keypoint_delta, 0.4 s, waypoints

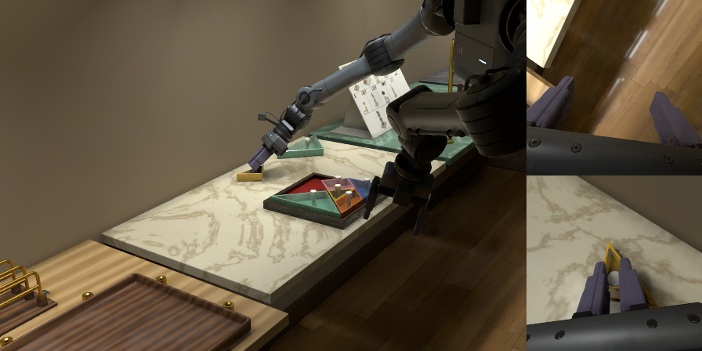R -63 718 1972, -71 68 -17, -23 0 97, 17. L 240 571 1206, -17 93 34, 93 27 -25, 94. Base. Camera 770, -2 36 93, 100 4 0

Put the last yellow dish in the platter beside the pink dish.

R509451494494500525503500493 L500500500 B500500500
